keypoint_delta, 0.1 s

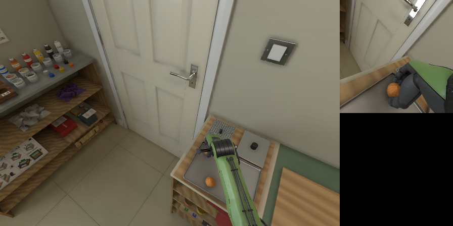R 184 709 401, 0 100 0, 13 0 99, 36, tips 15 21 125, 24 72 126, 7 72 126, -10 41 61. Base. Camera 741, 0 74 67, 100 0 0

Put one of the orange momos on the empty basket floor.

R501482501501499515498499486t500504499i500498500m500498500r500500500 B500500500
